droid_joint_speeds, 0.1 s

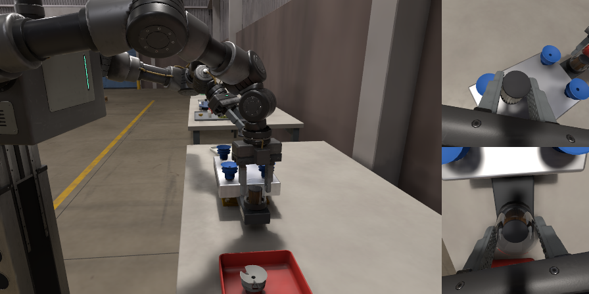R joints 103 -2 -130 66 -57 28 -129, 624 -84 111, 0 0 -100, 94 34 0, 53. L joints 68 43 -58 122 -70 -37 -62, 589 169 218, 67 -38 -64, -50 -86 -1, 33. Torso joints 755. Camera 603 -762 421, -9 95 -29, 100 9 -1

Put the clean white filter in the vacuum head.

[0.09, -0.07, -0.23, 0.08, 0.24, 0.10, -0.82, 0.60, 0.00, 0.00, 0.00, 0.01, -0.01, 0.00, 0.01, 0.79, -0.001]
